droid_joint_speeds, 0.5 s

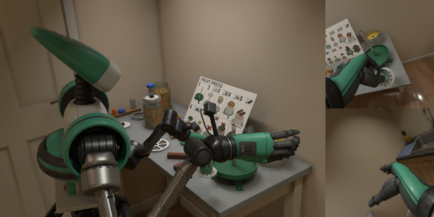R joints -3 47 48 129 -121 55 -93, 469 -426 411, 80 58 -15, 59 -81 6, 96, tips 15 -12 123, 21 106 124, 4 106 125, -13 107 122, -28 104 102. L joints 33 -10 -50 113 -19 -115 71, 421 -87 152, 11 -24 -96, -91 -42 0, 1, tips 15 -35 124, 16 -57 125, 6 -45 64, -10 -43 57, -22 -42 51. Torso joints 280. Base. Camera -12 -1137 820, 25 90 -36, 95 -29 -8

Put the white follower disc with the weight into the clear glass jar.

[0.00, 0.00, 0.00, 0.00, 0.00, 0.00, 0.00, 0.00, 0.000, 0.000, 0.000, 0.000, 0.000, 0.000, 0.000, 0.000, 0.000, 0.000, 0.000, 0.000, 0.000, 0.000, 0.000, -0.09, -0.11, 0.05, 0.02, -0.18, -0.01, -0.14, 1.00, 0.000, 0.000, 0.000, 0.000, 0.000, 0.000, 0.000, 0.000, 0.000, 0.000, 0.000, 0.000, 0.000, 0.000, 0.000, 0.000, 0.000, 0.000, 0.000]
